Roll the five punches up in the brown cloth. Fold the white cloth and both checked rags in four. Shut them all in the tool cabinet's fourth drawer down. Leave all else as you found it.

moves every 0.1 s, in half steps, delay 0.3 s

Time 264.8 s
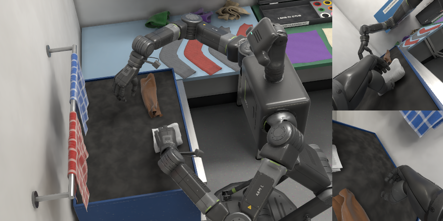C546 R440811569494600494426492433032t515523624i521570625m504571625r487571622l473573610e509783646 L482824517494586550511550414037t515479624i521427625m504428625r487427622l472425609e536816418

L503492488492500499500
L503492488494500499500
L503494490494500499500
L503494492
L503496494
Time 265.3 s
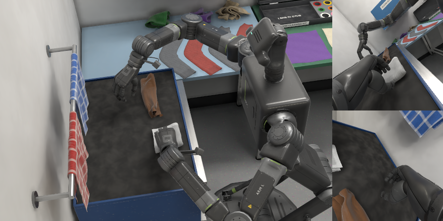C546 R440811569494600494426492433032t515523624i521570625m504571625r487571622l473573610e509783646 L482823514494589544512545411036t515479624i521427625m504428625r487427622l472425609e535813416

L504496497498500500500
hold
hold
hold
L501492494498496500500e503486492
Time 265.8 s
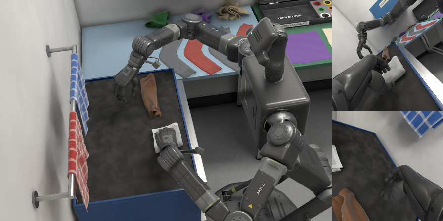C546 R440811569494600494426492433032t515523624i521570625m504571625r487571622l473573610e509783646 L483822512495591541512541410036t515479624i521427625m504428625r487427622l472425609e535811416

L499484488496490500500
L499472478494480499500
L497466473492474499500
L496466469494470499500
L492470469496468501500
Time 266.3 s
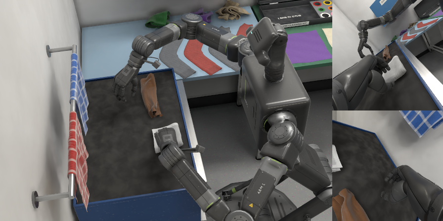C546 R440811569494600494426492433032t515523624i521570625m504571625r487571622l473573610e509783646 L482820510493592539516539409036t515479624i521427625m504428625r487427622l472425609e535809414

L488476468500464502500
L484478470502464502500
L484482470504464502500
L483482472504464502500
L484482470504464502500
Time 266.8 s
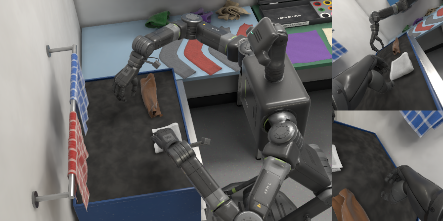C546 R440811569494600494426492433032t515523624i521570625m504571625r487571622l473573610e509783646 L480814503484593533540536416036t515479624i521427625m504428625r487427622l472425609e540802409

L483482472504464502500
L483482472503464504500
L485484474503466504500
L487486474502468502500
L489488478502472500500
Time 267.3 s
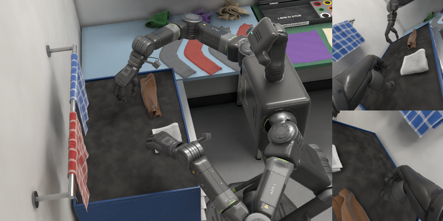C546 R440811568494600494426492433032t515523624i521570625m504571625r487571622l473573610e509783646 L475809495473592529562540433036t515479624i521427625m504428625r487427622l472425609e546799405

L490488485502480502500
L493492489502486502500
hold
L502498496500496500500
hold
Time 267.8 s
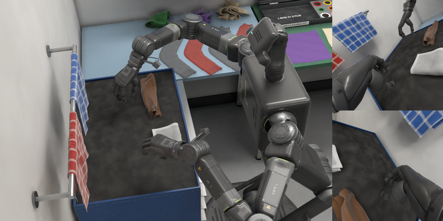C546 R440811568494600494426492433032t515523624i521570625m504571625r487571622l473573610e509783646 L471807490465590524575543449036t515479624i521427625m504428625r487427622l472425609e547798404

L502498500
hold
E502491
E508467
E516434
E523403
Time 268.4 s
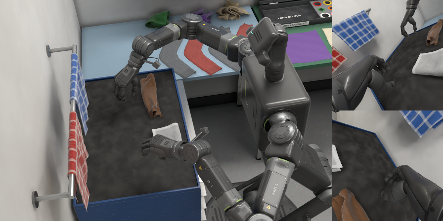C546 R440811568494600494426492433032t515523624i521570625m504571625r487571622l473573610e509783646 L470806489464590523576543452036t515479624i521427625m504428625r487427622l472425609e547799404

E526386
E525389
E520411
hold
hold
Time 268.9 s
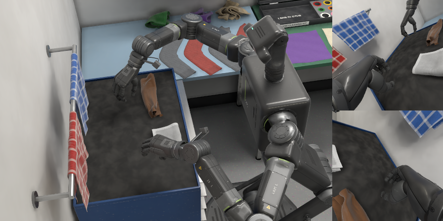C546 R440811568494600494426492433032t515523624i521570625m504571625r487571622l473573610e509783646 L470806489464590523576543452036t515479624i521427625m504428625r487427622l472425609e547799404

hold
hold
hold
hold
hold
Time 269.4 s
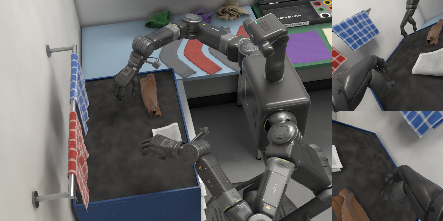C546 R440811568494600494426492433032t515523624i521570625m504571625r487571622l473573610e509783646 L470806489464590523576543452036t515479624i521427625m504428625r487427622l472425609e547799404

R501486496495502505500t500496500i500505500m500504500r500504500l500505500 L496486499501498504500t500504500i500496500m500496500r500496500l500496500
R499472489491504510500t500490500i500510500m500510500r500510500l500510500 L489474501504494509500t500510500i500491500m500490500r500490500l501492500
R495454482484508518500t500486500i500515500m500514500r500513500l500514500 L481458501508490515500t500511500i500489500m500489500r500489500l501491500
R492442475479512523500t500487500i500512500m500512500r500512500l500511499 L474450503513486520500t500508500
R493436473476514527500l500506499 L468442502514484523500l499496500e483504508
R494436471476512527500 L468442502512484524500
R492436471478512527500 L468440502512484524500
